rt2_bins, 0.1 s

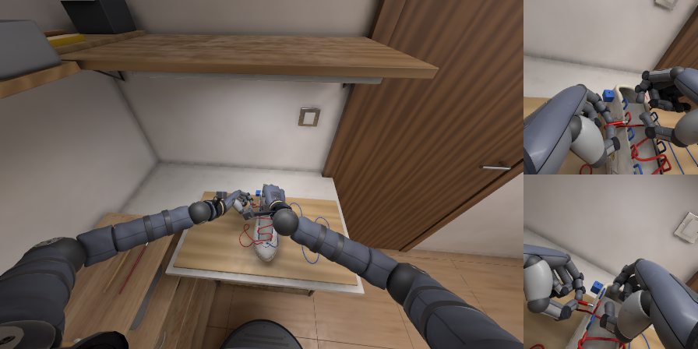R 553 34 1004, 38 27 -88, 91 5 41, 5, tips 17 32 106, 18 62 108, 6 44 74, -10 40 66, -21 39 59. L 542 73 974, 4 -81 -58, -100 -7 3, 0, tips 17 -36 106, 19 -53 107, 7 -44 67, -10 -41 59, -22 -41 53. Base. Camera 132 6 1560, 71 6 -70, 8 -100 0

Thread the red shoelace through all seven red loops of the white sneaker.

0 128 128 124 128 128 128 241 128 128 128 128 128 128 128 128 128 128 128 128 128 128 128 130 127 126 127 128 128 255 128 128 128 128 128 128 128 128 128 128 128 128 128 128 128 128 128 128
